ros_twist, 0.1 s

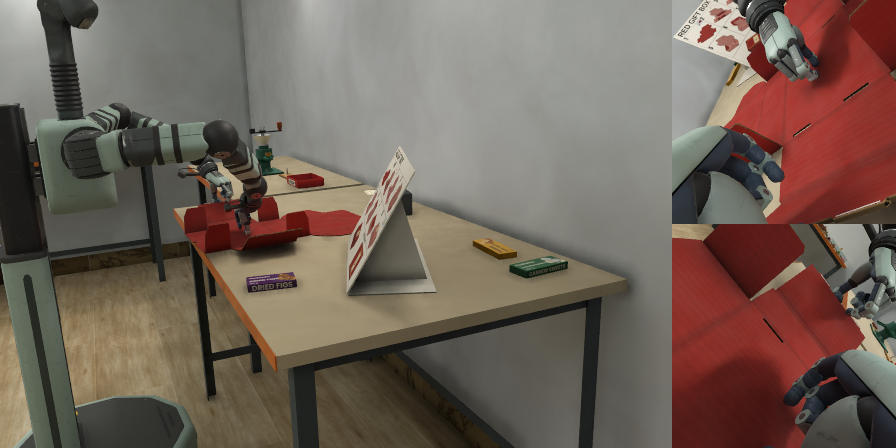R 486 32 5, 1 16 -99, 1 99 16, 21, tips 11 15 91, 14 61 91, 5 37 63, -9 34 56. L 492 253 53, 7 -15 -99, -42 89 -17, 23, tips 12 -14 91, 14 -61 91, 5 -36 63, -8 -34 56. Base. Camera -34 -1718 470, 42 87 -25, 90 -44 -5

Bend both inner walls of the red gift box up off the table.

right_twist: {linear: {x: 0.000, y: 0.000, z: 0.000}, angular: {x: 0.00, y: 0.00, z: 0.00}}
right_gripper: {position: 0.020}
right_thumb: {thumb_x: 0.000, thumb_y: 0.000, thumb_z: 0.000}
right_index: {index_x: 0.000, index_y: 0.000, index_z: 0.000}
right_middle: {middle_x: 0.000, middle_y: 0.000, middle_z: 0.000}
right_ring: {ring_x: 0.000, ring_y: 0.000, ring_z: 0.000}
left_twist: {linear: {x: -0.003, y: -0.007, z: 0.002}, angular: {x: 0.00, y: 0.00, z: 0.00}}
left_gripper: {position: 0.005}
left_thumb: {thumb_x: 0.000, thumb_y: 0.000, thumb_z: 0.000}
left_index: {index_x: 0.000, index_y: 0.000, index_z: 0.000}
left_middle: {middle_x: 0.000, middle_y: 0.000, middle_z: 0.000}
left_ring: {ring_x: 0.000, ring_y: 0.000, ring_z: 0.000}
cmd_vel: {linear: {x: 0.000, y: 0.000}, angular: {z: 0.00}}
